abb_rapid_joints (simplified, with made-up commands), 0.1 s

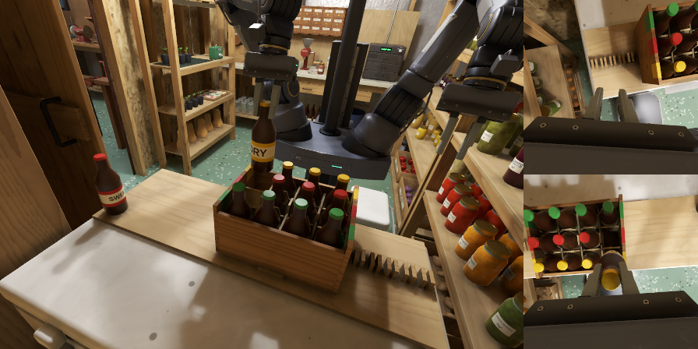R joints 20 21 57 99 -45 73 48, 450 -124 317, 26 0 -96, 0 -100 0, 26. L joints -13 -2 -13 110 -17 53 -12, 422 269 295, 33 -9 -94, -27 -96 0, 23. Torso joints 582. Base. Camera 979 64 500, -80 -28 -53, -36 93 5
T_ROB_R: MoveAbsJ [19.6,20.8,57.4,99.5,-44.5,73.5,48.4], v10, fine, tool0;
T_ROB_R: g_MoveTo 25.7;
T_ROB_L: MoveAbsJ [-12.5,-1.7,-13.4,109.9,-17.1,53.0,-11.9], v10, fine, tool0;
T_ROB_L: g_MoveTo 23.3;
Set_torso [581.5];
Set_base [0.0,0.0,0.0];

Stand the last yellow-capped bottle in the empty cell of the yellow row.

T_ROB_R: MoveAbsJ [19.9,21.7,56.1,102.4,-46.0,70.0,50.0], v150, fine, tool0;
T_ROB_R: g_MoveTo 0.1;
Set_base [0.0,0.1,0.0];
